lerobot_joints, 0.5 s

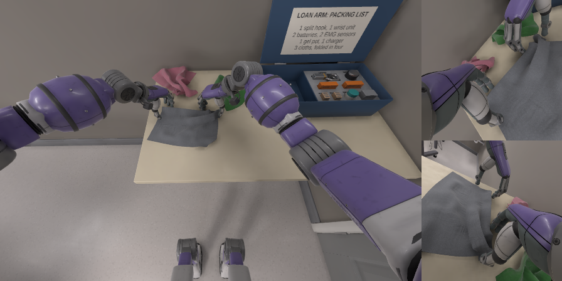R joints 70 11 -39 67 55 -67 -39, 584 -4 788, 0 0 -100, 43 91 0, 60, tips 15 10 124, 21 84 125, 4 84 125, -12 85 121. L joints 83 47 -77 86 58 -41 16, 584 185 789, 0 0 -100, -88 47 0, 60, tips 15 -9 124, 21 -84 126, 4 -84 125, -13 -85 122. Torso joints 422. Base. Head 0 60. Camera 156 0 1286, 50 0 -87, 0 -100 0
{"right_j1.pos": 69.6, "right_j2.pos": 11.0, "right_j3.pos": -38.8, "right_j4.pos": 66.7, "right_j5.pos": 55.0, "right_j6.pos": -66.9, "right_j7.pos": -38.5, "right_grip.pos": 62, "right_thumb_x.pos": 14.9, "right_thumb_y.pos": 9.5, "right_thumb_z.pos": 124.3, "right_index_x.pos": 20.8, "right_index_y.pos": 84.5, "right_index_z.pos": 125.0, "right_middle_x.pos": 4.1, "right_middle_y.pos": 84.2, "right_middle_z.pos": 125.0, "right_ring_x.pos": -12.4, "right_ring_y.pos": 84.9, "right_ring_z.pos": 121.4, "left_j1.pos": 83.3, "left_j2.pos": 46.8, "left_j3.pos": -76.8, "left_j4.pos": 85.7, "left_j5.pos": 58.5, "left_j6.pos": -40.6, "left_j7.pos": 15.9, "left_grip.pos": 63, "left_thumb_x.pos": 14.8, "left_thumb_y.pos": -8.9, "left_thumb_z.pos": 123.9, "left_index_x.pos": 20.9, "left_index_y.pos": -84.3, "left_index_z.pos": 125.5, "left_middle_x.pos": 3.7, "left_middle_y.pos": -84.0, "left_middle_z.pos": 125.4, "left_ring_x.pos": -12.7, "left_ring_y.pos": -84.8, "left_ring_z.pos": 121.7, "t1.pos": 421.6, "forward.pos": 0.0, "left.pos": 0.0, "turn_left.pos": 0.0, "pan.pos": -0.1, "tilt.pos": 60.1}

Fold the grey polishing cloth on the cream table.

{"right_j1.pos": 70.4, "right_j2.pos": 11.6, "right_j3.pos": -38.5, "right_j4.pos": 69.5, "right_j5.pos": 54.9, "right_j6.pos": -69.2, "right_j7.pos": -36.4, "right_grip.pos": 62, "right_thumb_x.pos": 14.9, "right_thumb_y.pos": 9.6, "right_thumb_z.pos": 124.3, "right_index_x.pos": 20.8, "right_index_y.pos": 84.4, "right_index_z.pos": 124.8, "right_middle_x.pos": 3.9, "right_middle_y.pos": 83.6, "right_middle_z.pos": 125.6, "right_ring_x.pos": -12.3, "right_ring_y.pos": 84.9, "right_ring_z.pos": 121.4, "left_j1.pos": 84.6, "left_j2.pos": 48.0, "left_j3.pos": -75.9, "left_j4.pos": 88.2, "left_j5.pos": 59.2, "left_j6.pos": -43.0, "left_j7.pos": 16.5, "left_grip.pos": 63, "left_thumb_x.pos": 15.1, "left_thumb_y.pos": -8.6, "left_thumb_z.pos": 123.9, "left_index_x.pos": 20.7, "left_index_y.pos": -84.7, "left_index_z.pos": 125.4, "left_middle_x.pos": 3.7, "left_middle_y.pos": -84.1, "left_middle_z.pos": 125.4, "left_ring_x.pos": -12.6, "left_ring_y.pos": -85.0, "left_ring_z.pos": 121.7, "t1.pos": 421.6, "forward.pos": 0.0, "left.pos": 0.0, "turn_left.pos": 0.0, "pan.pos": -0.1, "tilt.pos": 60.1}
